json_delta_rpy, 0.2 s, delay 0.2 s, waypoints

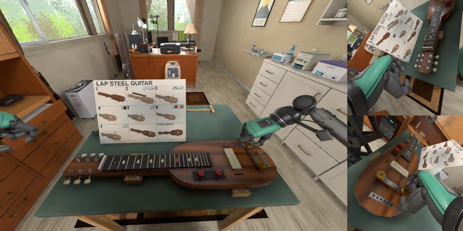R 450 -305 890, 2 5 -100, -4 100 4, 19, tips 17 23 107, 17 71 108, 6 43 70, -10 41 62, -22 39 55. L 367 450 1003, 0 0 -100, -73 68 0, 13, tips 17 -27 106, 17 -67 108, 6 -43 74, -10 -40 66, -21 -39 59. Base. Head 0 30. Camera 156 0 1286, 78 0 -62, 0 -100 0

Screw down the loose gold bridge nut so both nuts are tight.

{"right": {"position": {"x": 10.8, "y": 0.9, "z": -0.7}, "grip": 0.20, "thumb": {"thumb_x": 0.2, "thumb_y": -0.5, "thumb_z": 0.0}, "index": {"index_x": 0.0, "index_y": 0.6, "index_z": 0.1}, "middle": {"middle_x": 0.0, "middle_y": 0.5, "middle_z": 3.9}, "ring": {"ring_x": 0.0, "ring_y": -0.1, "ring_z": 3.3}, "little": {"little_x": 0.9, "little_y": 0.0, "little_z": 2.7}}, "left": {"position": {"x": -0.1, "y": 0.0, "z": 0.0}, "grip": 0.14, "thumb": {"thumb_x": -0.3, "thumb_y": -0.3, "thumb_z": 0.0}, "index": {"index_x": -0.1, "index_y": 0.6, "index_z": -0.9}, "middle": {"middle_x": 0.0, "middle_y": -0.7, "middle_z": -0.5}, "ring": {"ring_x": 0.0, "ring_y": 0.0, "ring_z": 0.1}, "little": {"little_x": 0.1, "little_y": 0.0, "little_z": 0.5}}, "base": {"forward": 0.1, "left": 0.1, "turn_left": 0.0}}
